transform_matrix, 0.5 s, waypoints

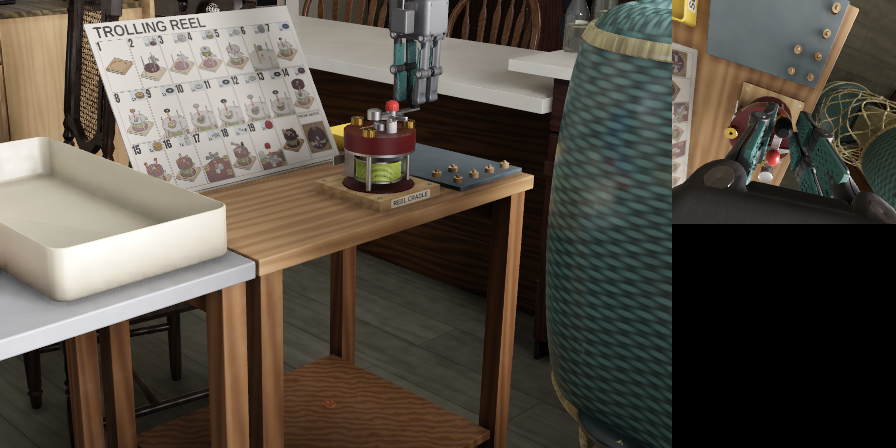R 560 -149 168, 1 0 -100, -100 5 -1, 27. Camera -363 1101 473, 62 -71 -33, -75 -66 1
matrix: -0.052 -0.999 0.006 0.560 -0.999 0.052 -0.002 -0.149 0.002 -0.006 -1.000 0.168; gripper: 0.027

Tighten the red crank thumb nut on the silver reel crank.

matrix: 0.124 -0.992 0.007 0.560 -0.992 -0.124 0.000 -0.144 0.001 -0.007 -1.000 0.203
